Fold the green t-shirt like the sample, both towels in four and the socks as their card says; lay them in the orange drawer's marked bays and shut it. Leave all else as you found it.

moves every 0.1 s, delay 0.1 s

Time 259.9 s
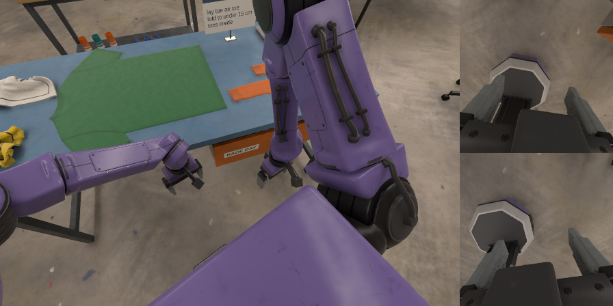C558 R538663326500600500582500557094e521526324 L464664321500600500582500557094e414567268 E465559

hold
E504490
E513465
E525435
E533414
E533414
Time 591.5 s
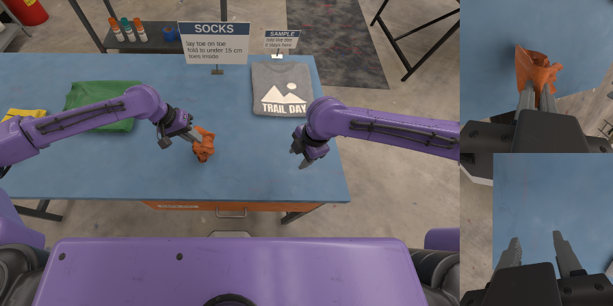C562 R556646321500600500465500594050e625569278 L475644337552586499585448497011e383579287 E500563

L501500500
hold
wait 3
B499500500
B493500500
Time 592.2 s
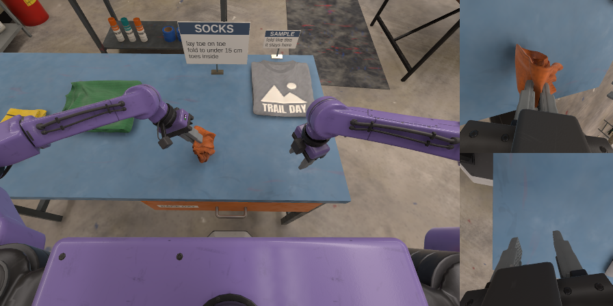C562 R556646321500600500465500594050e625569278 L476644337552586499585448497011e383579287 E500563

B483500500
L500499498500500499500 B471500500
B461500500
B452500501
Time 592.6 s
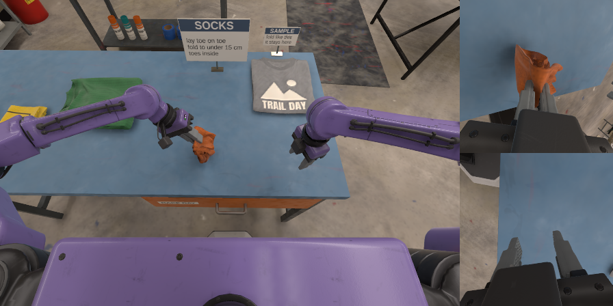C563 R556646320500600499465501594050e625569276 L476645337552585498585448498011e383579285 E500563

B445500501
B439500501
B434500500
B430500500
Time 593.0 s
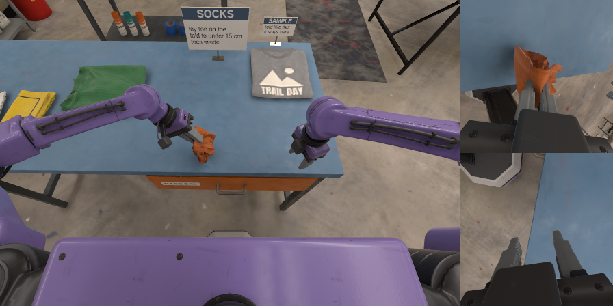C563 R556646320500600499465500594050e625569278 L476644337552585498585448497011e383579286 E500563

B428500500
B429500501
B431500501
B434500501
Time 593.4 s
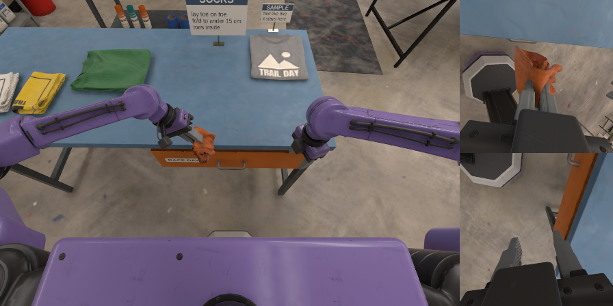C562 R556646321500600500465500594050e625569279 L476644337552585499585448497011e383580287 E500563

B439500500
B446500500
B454500500
B463500500
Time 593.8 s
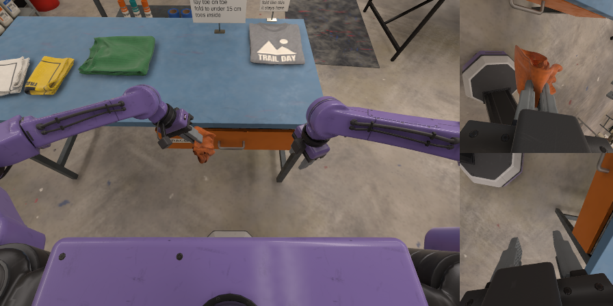C562 R556646321500600500465500594050e625569279 L476644338552585499585448497011e383580287 E500563

B473500500
B484500500
hold
hold
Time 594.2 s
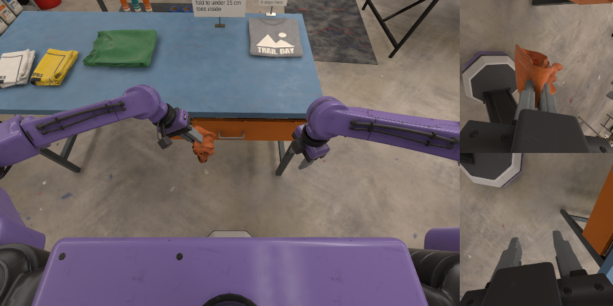C562 R556646321500600500465500594050e625569279 L476644338552585499585448497011e383580288 E500563

hold
hold
hold
hold
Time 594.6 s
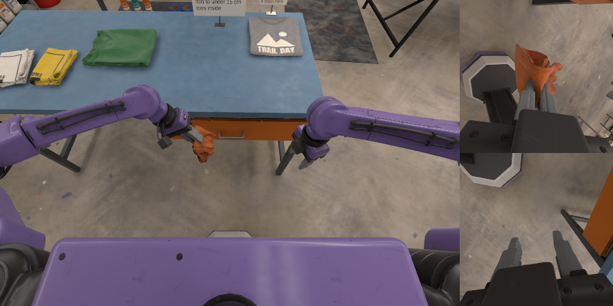C563 R556646320500600499465501594050e625569278 L476644337552585498585448498011e383579286 E500563

R500501500
R500504501e500504500 Le499503499
R500508501e500508500 L500499501e499505499
R500512500e500512500 Le498507499
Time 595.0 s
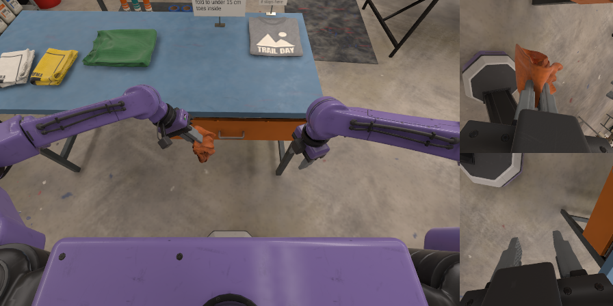C562 R556646321500600500465500594050e625569278 L476644337552585498585448497011e383579287 E500563

R500515499e500516500 Le498509499
R500518499e500519500 Le498512499
R500521500e500522499 Le498514499
R500523500e500524500 Le498515499
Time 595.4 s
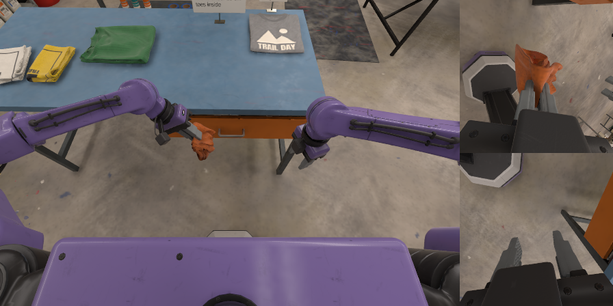C562 R556646321500600500465500594050e625569278 L476639337552585499585448497011e382577286 E500563

R500525500e500525500 Le499517499
R500525500e500523500 Le499515499
R500525500e500521501 Le499513499
R500523500e500520501 Le499511500
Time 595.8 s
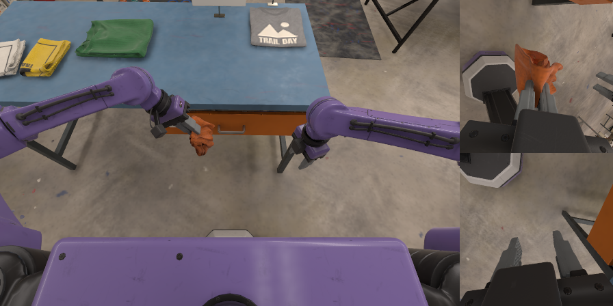C562 R556647321500600499465500594050e625570278 L476631337552585498585448498011e382575286 E500563

R500522500e500522500 Le499513500
R500520500e501524499 L500501500e499517499
R500517500e501521499 Le499516500
R500514499e501516499 Le500512500
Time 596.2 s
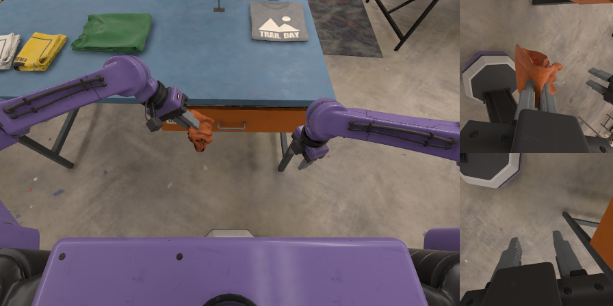C562 R556647321500600500465500594050e625569278 L476623337552585499585448497011e381571286 E500563

R500510500e500511500 L500500500e500507500
Le500504500
hold
hold
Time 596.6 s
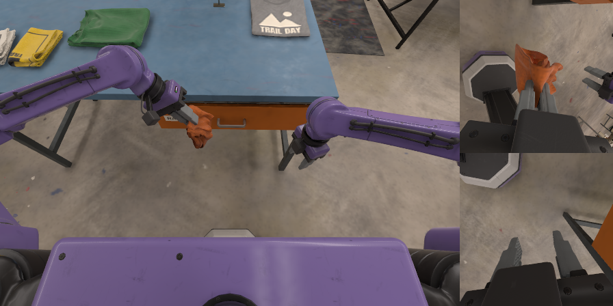C562 R556646321500600500465500594050e625569278 L476618337552585498585448497011e381570286 E500563

hold
R487509511505502501500 L492500498
R474517523509505502496 L483500496
R464523532513506502500 L476500494
R461523535514507502500 L474501494
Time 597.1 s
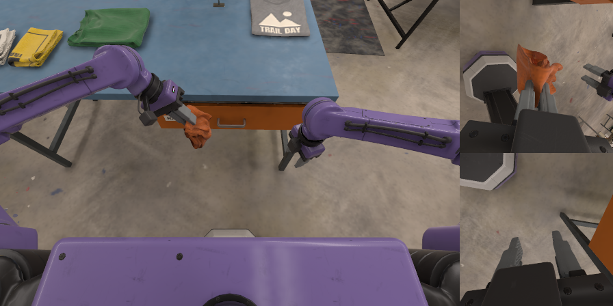C562 R552649324499600504467496594046e622570282 L473618337552585499585448497011e380570284 E500563

R460523535515507503500 L475501494
R461522535515507503496e470518529 L475500494
R462523534515507503500 L476500494
R462522535515507503500 L476500494
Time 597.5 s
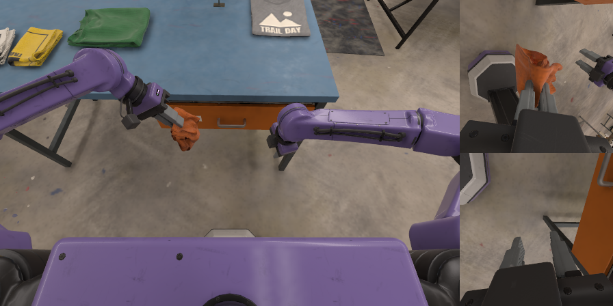C562 R539657336498598520476480595042e613574294 L464618335552585499585448497011e376570277 E500563

R461522535515506503500 L475500494
R461522535514506503496 L475500494
R461522534514507503500e461524518 L475500494
R462522534515507504500e459526515 L475500494
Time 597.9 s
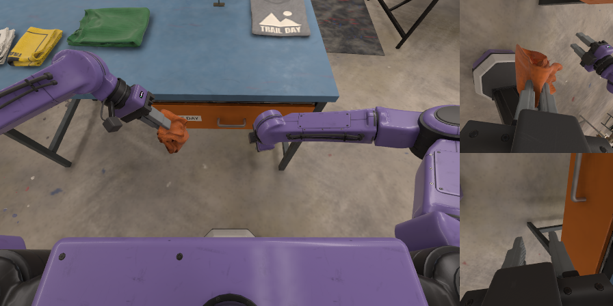C562 R526664348498593537484463592038e600580302 L456618333553585499585447497011e372570270 E500563

R462521534515507504500e460527511 L476500494
R462521534515506503496e456526509 L476500495
R462521534515507503500e454527506 L476500494
R464521534514506503500e452525504 L476500495
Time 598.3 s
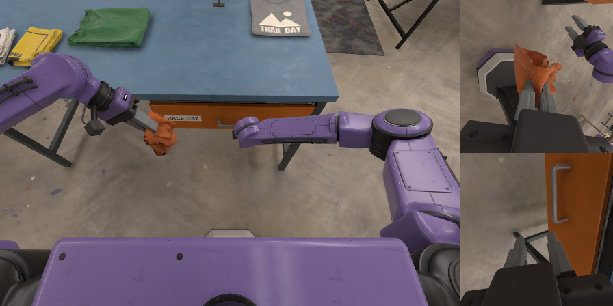C562 R513672361498586552493448585034e585589307 L447618331552585499585448497011e370570263 E500563

R475519531510504502500e461520501 L483500496
R487517529506502501496
R497515527
R500515525
